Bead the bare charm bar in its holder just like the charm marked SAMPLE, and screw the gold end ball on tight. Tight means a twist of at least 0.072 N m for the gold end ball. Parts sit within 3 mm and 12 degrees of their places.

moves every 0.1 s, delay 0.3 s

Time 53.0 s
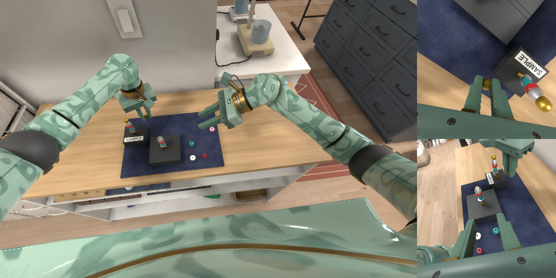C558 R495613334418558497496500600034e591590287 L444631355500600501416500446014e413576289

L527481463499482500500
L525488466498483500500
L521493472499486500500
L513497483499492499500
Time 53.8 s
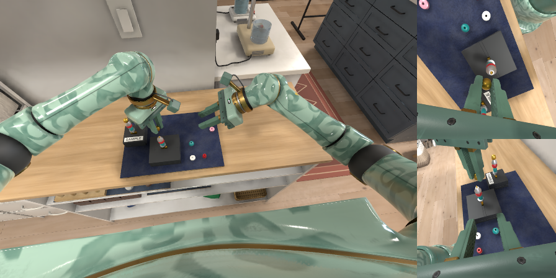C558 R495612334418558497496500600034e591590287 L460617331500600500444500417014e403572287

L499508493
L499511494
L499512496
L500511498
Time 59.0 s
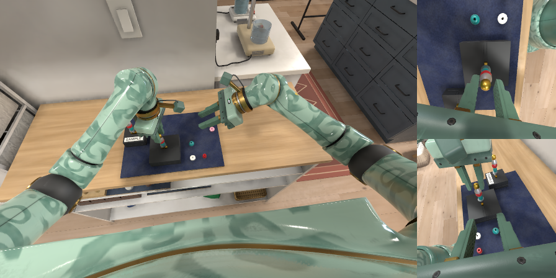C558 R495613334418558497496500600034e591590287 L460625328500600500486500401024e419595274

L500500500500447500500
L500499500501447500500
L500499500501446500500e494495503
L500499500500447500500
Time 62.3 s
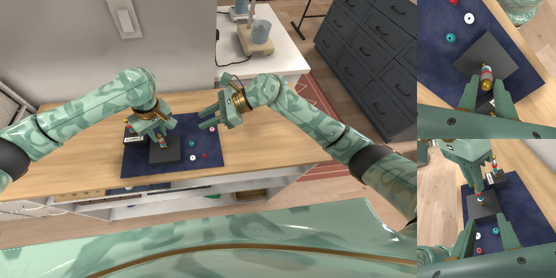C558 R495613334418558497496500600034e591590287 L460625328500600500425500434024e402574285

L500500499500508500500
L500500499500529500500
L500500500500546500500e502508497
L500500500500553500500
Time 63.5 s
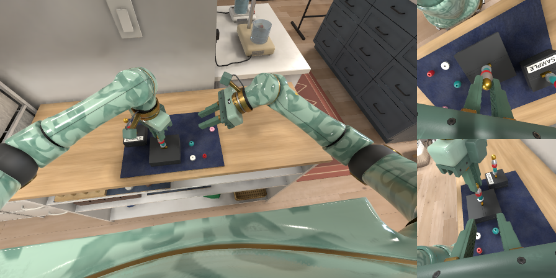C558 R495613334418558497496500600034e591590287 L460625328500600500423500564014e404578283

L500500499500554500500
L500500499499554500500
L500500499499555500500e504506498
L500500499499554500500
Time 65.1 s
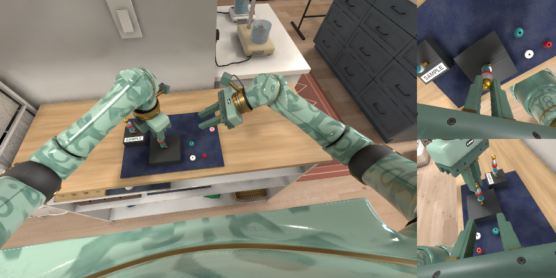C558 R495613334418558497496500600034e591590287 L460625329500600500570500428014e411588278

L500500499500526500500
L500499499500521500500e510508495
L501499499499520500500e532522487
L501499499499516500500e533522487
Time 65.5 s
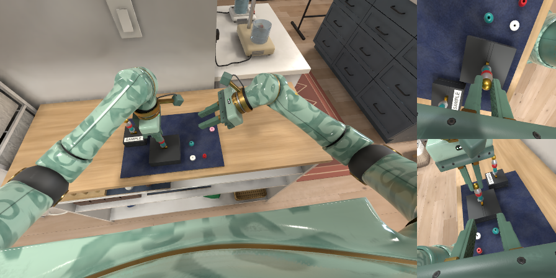C558 R495613334418558497496500600034e591590287 L460625328500600500508500400014e413590277

hold
hold
L499500499500500500500
hold
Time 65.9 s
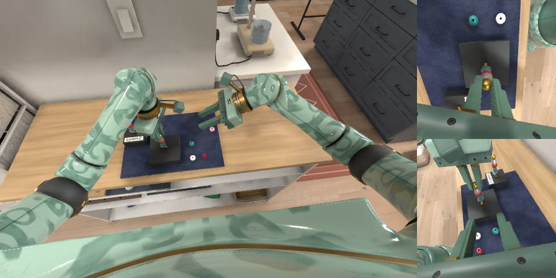C558 R495613334418558497496500600034e591590287 L460625328500600500479500402015e423597273

hold
hold
hold
L500499500499500500510
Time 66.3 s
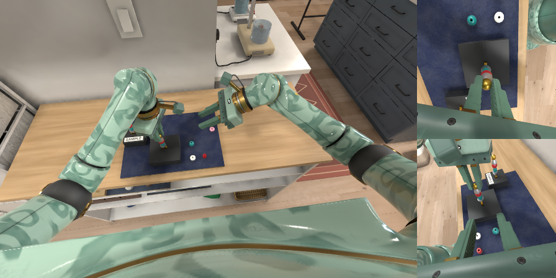C558 R495612334418558497496500600034e591590287 L460625328500600500478500403014e423598272

hold
L500500499500500500500
L500500499
L500499500500488500500e493495503
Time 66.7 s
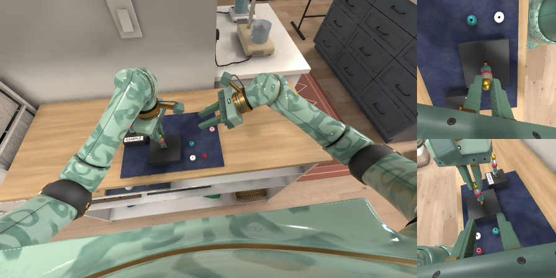C558 R495612334418558497496500600034e591590287 L460624328500600500478500403025e423597273

L500499500500467500500e476484511
L500499500501453500500e465474516
L499500500501448500500
L499500500500447500500
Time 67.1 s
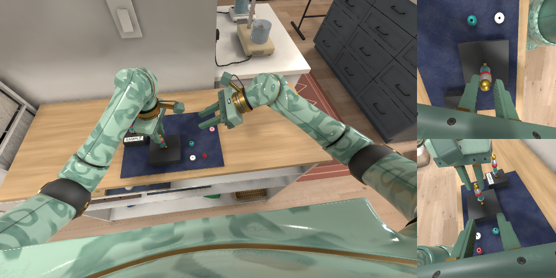C558 R495613334418558497496500600034e591590287 L460625328500600500484500401024e422597273

L500499500500447500500
L500499500500448500500
L500499500500448500500
L500500499501448500500e495496501
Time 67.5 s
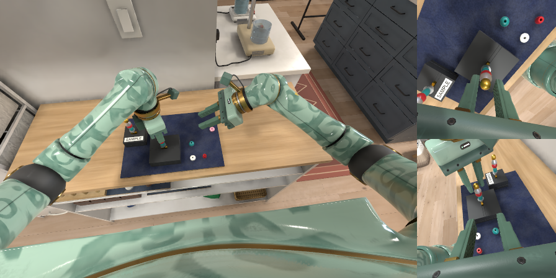C558 R495613334418558497496500600034e591590287 L460625328500600500555500417024e412589278

L500500499501447500500
L500500499500447500500
L500499500500448500500e496495502
L500499500501448500500
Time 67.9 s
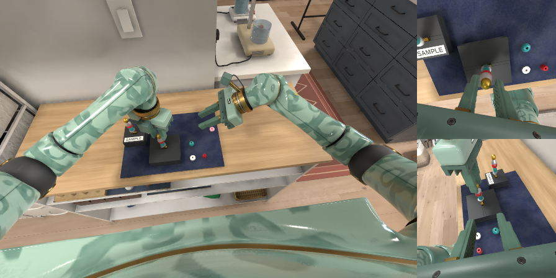C558 R495613334418558497496500600034e591590287 L460625328500600500598500480024e409585280

L500499500500447500500
L500499500500447500500e497495502
L500500500500448500500
L500500499500448500500
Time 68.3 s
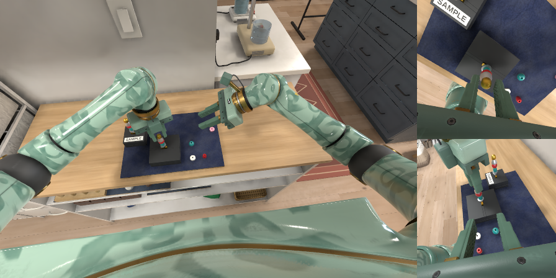C558 R495613334418558497496500600034e591590287 L460625328500600500583500555024e407583281

L500499499500447500500
L500499500501447500500e497496502
L500500500500448500500
L500500499500447500500
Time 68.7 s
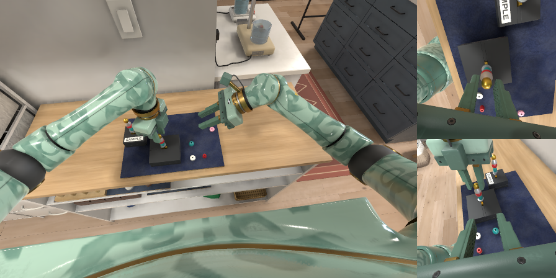C558 R495613334418558497496500600034e591590287 L460625328500600500520500598024e405581282

L500499500500447500500
L500499500500448500500e498496502
L500499500500448500500
L500500499500447500500
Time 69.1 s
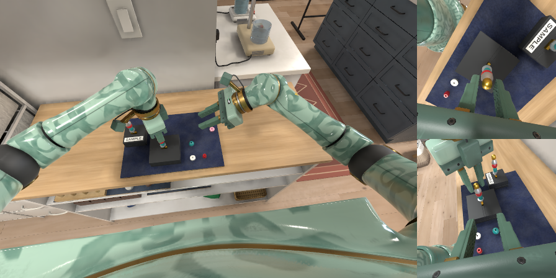C558 R495613334418558497496500600034e591590287 L460625328500600500444500583024e404578283

L500500499500448500500
L500499500501448500500e498496501
L500499500501447500500
L500500499500459500500
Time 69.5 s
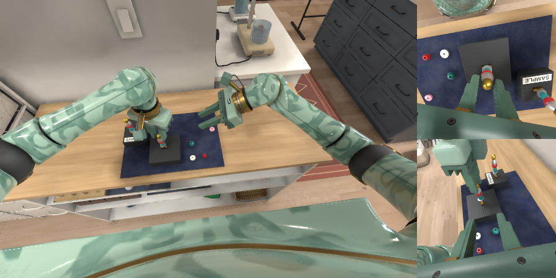C558 R495613334418558497496500600034e591590287 L460625328500600500402500519024e403575284

L500500499500480500500
L500499500
hold
hold
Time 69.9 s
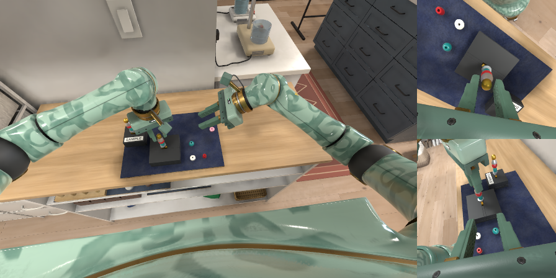C558 R495613334418558497496500600034e591590287 L460625328499600500414500449024e402573285

L500500500500500500475
hold
hold
L500499499
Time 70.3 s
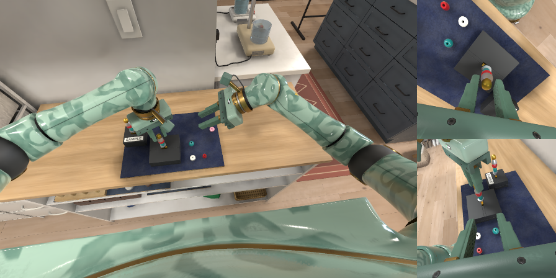C558 R495613334418558497496500600034e591590287 L460625328499600500416500446024e402573285

L500499499500512500500
L500499500500533500500
L500500499500548500500e503507497
L500499499500552500500
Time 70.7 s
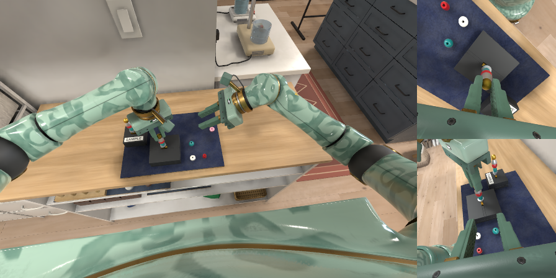C558 R495613334418558497496500600034e591590287 L460625328499600500415500447014e402573285

L500500499499553500500
L500500500499553500500e504507498
L501500500500553500500
L501499499500553500500
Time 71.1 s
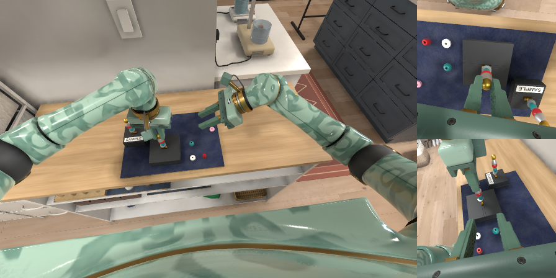C558 R495613334418558497496500600034e591590287 L460625328500600500401500514014e402575284

L500499499500553500500
L500499499500552500500e504507496
L500500500500552500500
L500500500500553500500
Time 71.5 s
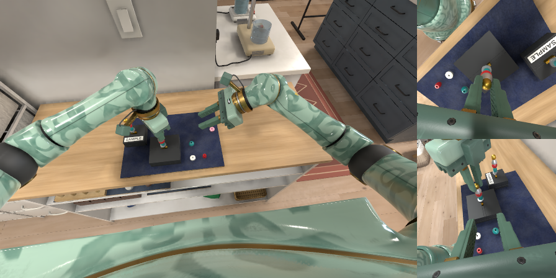C558 R495613334418558497496500600034e591590287 L460625328500600500441500581014e404578283

L500500499500553500500e503506498
L501499499500553500500
L501499499499554500500e505507498
L500499499499553500500
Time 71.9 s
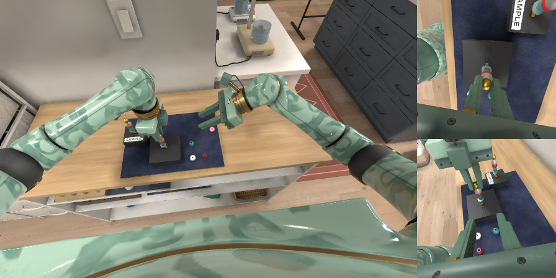C558 R495613334418558497496500600034e591590287 L460625329500600500515500599014e405580282

L500500499500553500500
L500500500500552500500
L500499500500552500500e505507497
L500499500500553499500
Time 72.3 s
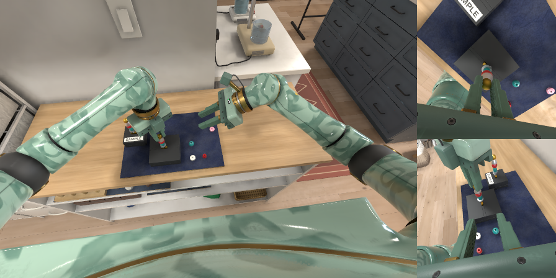C558 R495612334418558497496500600034e591590287 L460624328500600500581500558014e407583281

L500500499500553499500
L500499499500553500500e506506496
L501499499500553500500
L501500499500553500500
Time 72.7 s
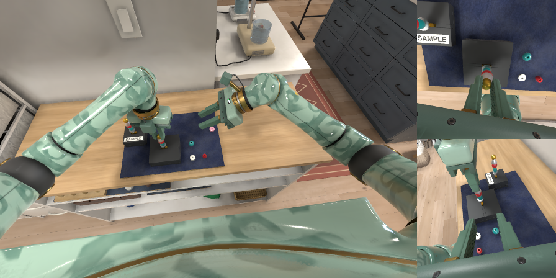C558 R495612334418558497496500600034e591590287 L460624328500600500599500483014e408585280

L500500500499553499500e506507497
L500500499499553499500
L501499499500546500500
L501499499500533500500
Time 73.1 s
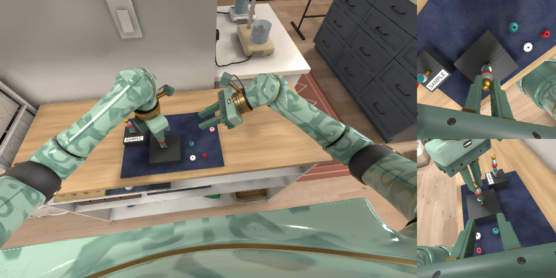C558 R495613334418558497496500600034e591590287 L460625328499600500557501418014e411588279

L500499499499524500500e506504498
L500499499499521500500e517514492
L501499499499519500500e534524486
L501500498499514500500e529519488
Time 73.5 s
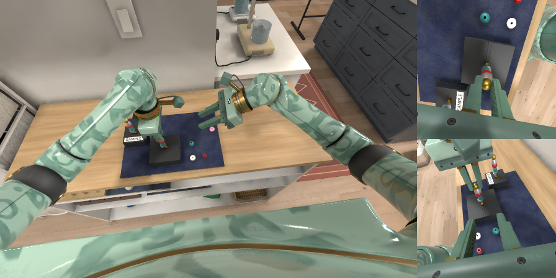C558 R495613334418558497496500600034e591590287 L460625328500600500501500400014e412590277

hold
hold
hold
L499499500500500500511
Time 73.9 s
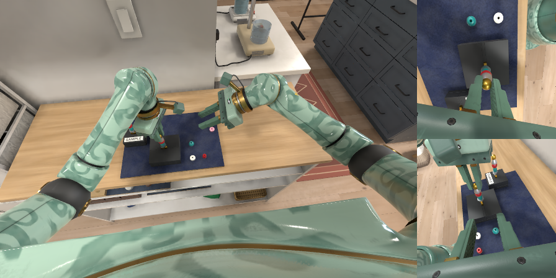C558 R495613334418558497496500600034e591590287 L460624328500600500476500403014e422597273

hold
hold
L500500499
L500500500500489500500e493496504
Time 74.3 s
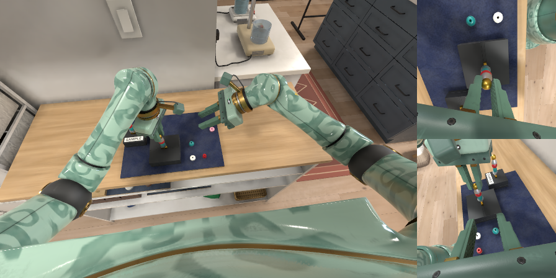C558 R495613334418558497496500600034e591590287 L460624328500600500476500403025e423598272

L501499500500468500500e477485511
L500499500500451500500e465473517
L499500500500445500500
L499500500500444500500
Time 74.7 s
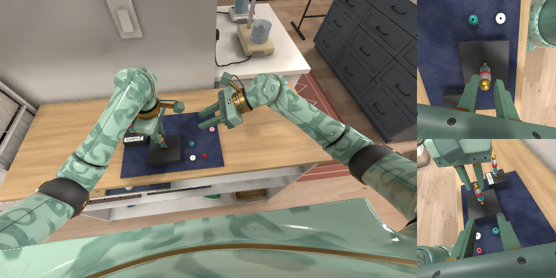C558 R495613334418558497496500600034e591590287 L460624328500600500489500401025e422597273

L500499499500444500500
L500499499501444500500
L500500500501444500500
L500499500500445500500
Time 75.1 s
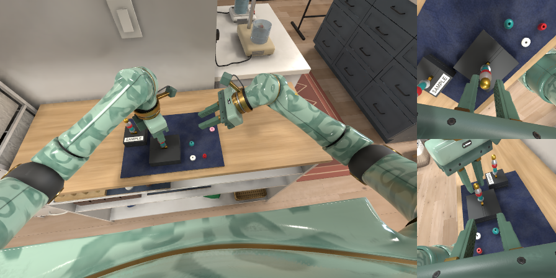C558 R495613334418558497496500600034e591590287 L460625328500600499564500423025e412588278

L500499500500445500500e496495502
L500499500500444500500
L500500499500444500500
L500500500500445500500e496495502
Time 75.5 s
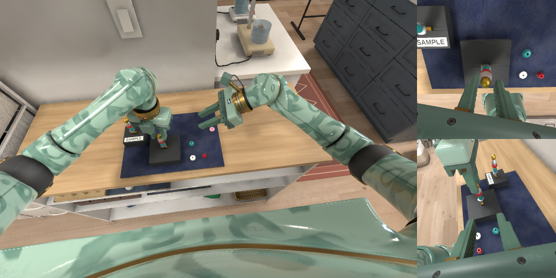C558 R495613334418558497496500600034e591590287 L460624328500600500600500496025e408584280

L500499500501445500500
L500499500500445500500
L500499500500444500500e497495503
L500500499500444500500
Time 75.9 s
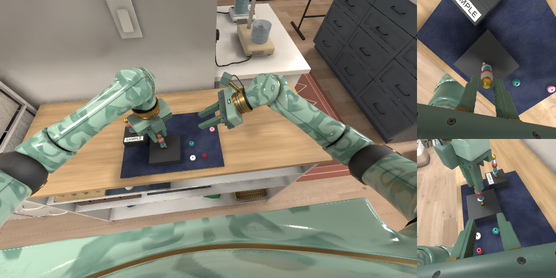C558 R495613334418558497496500600034e591590287 L461625328501600500570500571025e406582281

L500500499500445500500
L500499500500445500500
L500499500500444500500e498495502
L500500499500444500500
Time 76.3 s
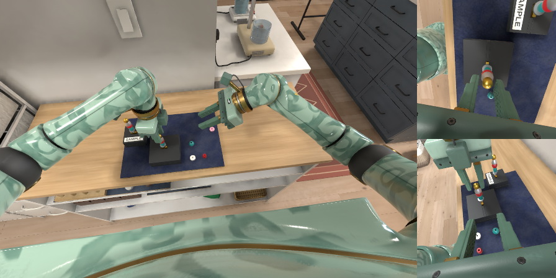C558 R495613334418558497496500600034e591590287 L460624328500600500494500600025e405580282

L500500500500444500500
L500499500500445500500
L500499500500445500500e498496502
L500499499500445500500
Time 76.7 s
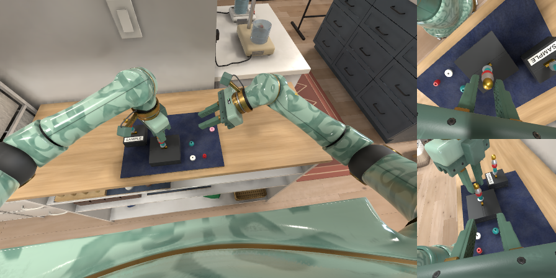C558 R495613334418558497496500600034e591590287 L460625328500600500422500563025e403577283

L500499499500444500500
L500499500500455500500
L500500500500477500500
L500500499500493500500
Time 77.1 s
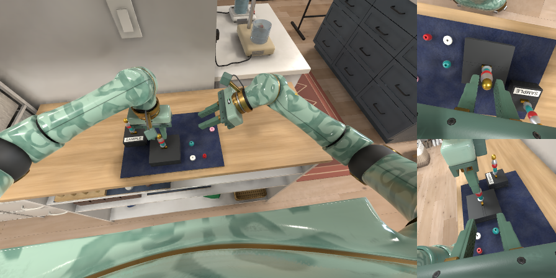C558 R495613334418558497496500600034e591590287 L460624328499600500401499485025e402574285

hold
hold
L500500500500501500475
hold
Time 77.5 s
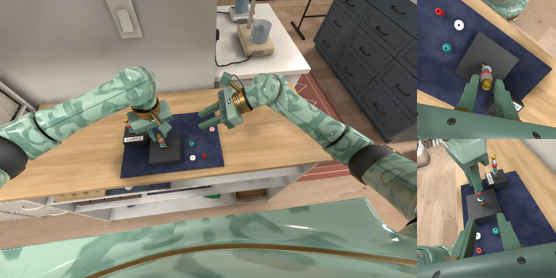C558 R495613334418558497496500600034e591590287 L460624328499600500411499455025e402572286

hold
hold
L500500499500510500500
L500500499500532500500e502507497
L500500499500548500500
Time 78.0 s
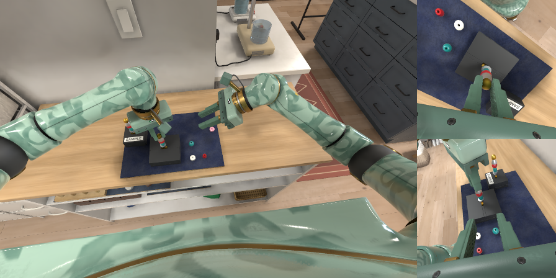C558 R495613334418558497496500600034e591590287 L460624328499600500410499456014e402573286

L500500500500554500500
L501500500500555500500
L501500500500555500500e504508496
L501500500500555500500
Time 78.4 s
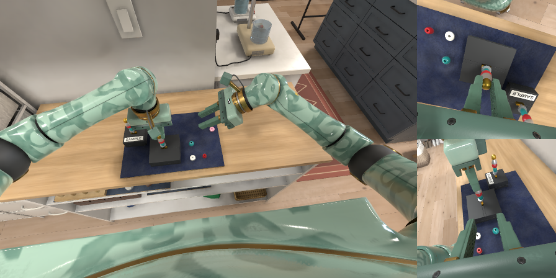C558 R495613334418558497496500600034e591590287 L460624328500600500400500495014e402574285

L500500499500555500500
L500500499499554500500e503507497
L500500500499554500500
L500500499500555500500
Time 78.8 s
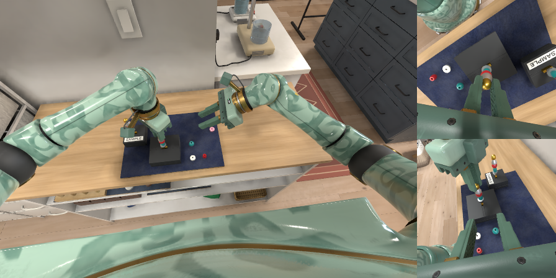C558 R495613334418558497496500600034e591590287 L460624328500600501429499570014e404577284

L500500499500556500500
L500500499500555500500e505507497
L501500499500555500500
L501500499500555500500
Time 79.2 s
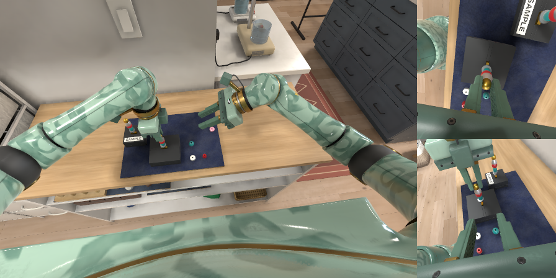C558 R495613334418558497496500600034e591590287 L460624328500600500502500600014e404579282

L500500499499556500500e505507497
L499500499499556500500
L500500499500555500500
L500500500500556500500e505507496
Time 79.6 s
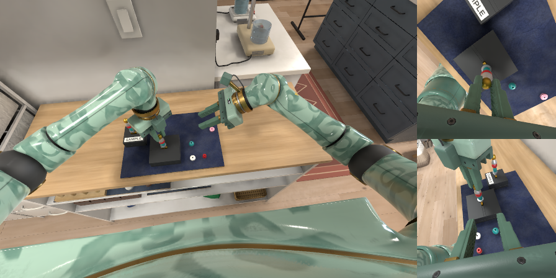C558 R495613334418558497496500600034e591590287 L461624328500600500574500567015e406582281

L500500500500556499500
L500500500500555499500
L501500499500555500500e506507497
L501500499500555500500
